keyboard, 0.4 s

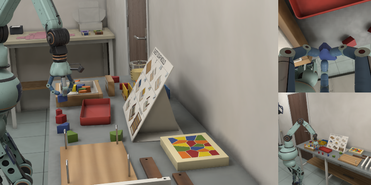R -345 515 1901, 0 100 0, -63 0 -77, 25, tips 0 -21 132, 19 10 133, -17 9 132. Base. Camera 586, -1 26 97, 100 3 0

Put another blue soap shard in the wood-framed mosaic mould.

> d6 r29 w27 q22 x15
